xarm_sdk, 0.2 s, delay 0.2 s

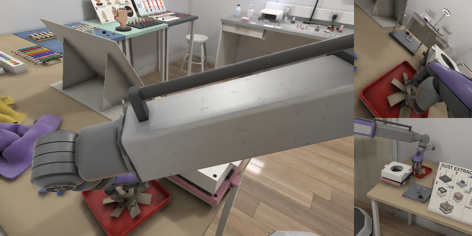R 631 304 789, 0 0 -100, -7 -100 0, 21, tips 14 27 122, 24 62 123, 5 65 123, -8 29 64, -17 31 56. Base. Camera 391 517 1216, 40 -71 -58, -85 -52 5
arm.set_servo_cartesian([630.6, 303.8, 789.3, -180.0, 0.3, -4.1])
arm.set_gripper_position(194)
arm.move_thumb(13.8, 27.3, 121.9)
arm.move_index(24.4, 62.3, 122.8)
arm.move_middle(5.4, 64.9, 122.7)
arm.move_ring(-8.1, 28.5, 63.9)
arm.move_little(-17.1, 30.6, 55.9)
base.move(0.0, 0.0, 0.0)

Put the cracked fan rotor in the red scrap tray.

arm.set_servo_cartesian([631.1, 303.6, 789.2, -180.0, 0.3, -4.1])
arm.set_gripper_position(248)
arm.move_thumb(13.3, 22.7, 122.0)
arm.move_index(24.5, 66.6, 123.0)
arm.move_middle(5.4, 69.1, 122.7)
arm.move_ring(-9.2, 28.6, 63.8)
arm.move_little(-16.5, 30.6, 56.5)
base.move(0.0, 0.1, 0.0)
